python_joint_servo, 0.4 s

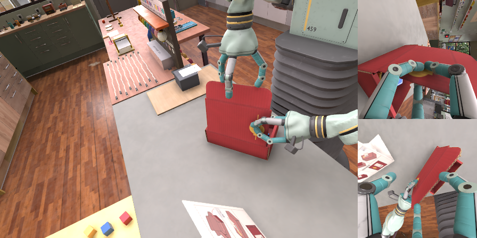R joints 123 4 -110 74 -87 89 9, 549 52 308, 18 10 -98, -85 -49 -21, 100, tips 0 -58 147, 51 29 146, -50 28 147. L joints 86 57 -113 118 -41 -5 -36, 515 104 140, 48 -81 -34, 50 -6 86, 13, tips 0 25 143, 8 11 138, -5 -1 140. Torso joints 388. Base. Camera 854 413 650, -22 -70 -68, -85 48 -23
right.servo_j([2.138, 0.064, -1.912, 1.299, -1.520, 1.545, 0.153])
right.gripper.move(0.100)
right.move_thumb(0.000, -0.058, 0.147)
right.move_index(0.051, 0.029, 0.146)
right.move_middle(-0.050, 0.028, 0.147)
left.servo_j([1.498, 1.000, -1.970, 2.054, -0.720, -0.093, -0.630])
left.gripper.move(0.013)
left.move_thumb(0.000, 0.025, 0.143)
left.move_index(0.008, 0.011, 0.138)
left.move_middle(-0.005, -0.001, 0.140)
torso.move(0.388)
base.move(0.000, 0.000, 0.000)

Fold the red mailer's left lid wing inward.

right.servo_j([2.131, 0.117, -1.918, 1.454, -1.539, 1.504, 0.255])
right.move_index(0.050, 0.029, 0.147)
right.move_middle(-0.051, 0.030, 0.146)
left.servo_j([1.502, 1.000, -1.970, 2.053, -0.720, -0.093, -0.630])
left.gripper.move(0.045)
left.move_thumb(0.000, 0.010, 0.135)
left.move_index(-0.036, 0.020, 0.104)
left.move_middle(0.036, 0.022, 0.101)
